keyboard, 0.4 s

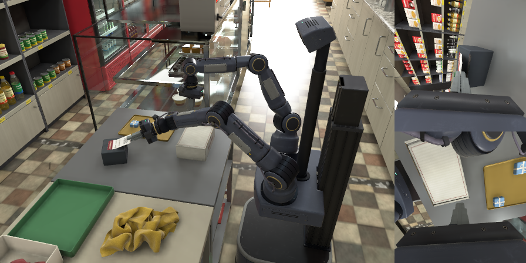R -50 791 1433, 0 100 0, -92 0 40, 0. L -347 861 1282, -94 29 -18, 29 96 4, 0. Base. Camera 1661, -2 54 84, 100 3 0

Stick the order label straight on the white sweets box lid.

L> d15 r45 w2 e1
